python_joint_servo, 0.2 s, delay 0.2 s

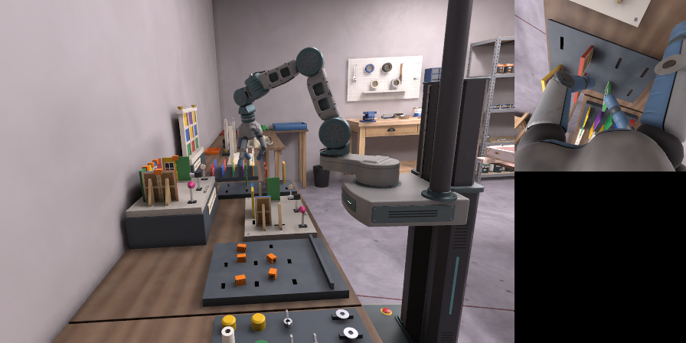R joints 42 -29 12 107 23 61 -10, 500 -265 155, -8 -17 -98, 92 -40 0, 28, tips 0 -24 158, 124 0 138, 0 24 157, -124 0 138. Torso joints 575. Base. Camera 421 988 402, 5 -97 -24, -100 -4 -5
arm.servo_j([0.738, -0.507, 0.209, 1.867, 0.394, 1.067, -0.170])
arm.gripper.move(0.028)
arm.move_thumb(0.000, -0.024, 0.158)
arm.move_index(0.124, 0.000, 0.138)
arm.move_middle(0.000, 0.024, 0.157)
arm.move_ring(-0.124, 0.000, 0.138)
torso.move(0.575)
base.move(0.000, 0.000, 0.000)

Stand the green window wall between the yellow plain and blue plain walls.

arm.servo_j([0.832, -0.471, 0.392, 1.697, 0.327, 0.951, -0.657])
arm.gripper.move(0.029)
arm.move_thumb(0.000, -0.024, 0.157)
arm.move_middle(0.000, 0.025, 0.157)
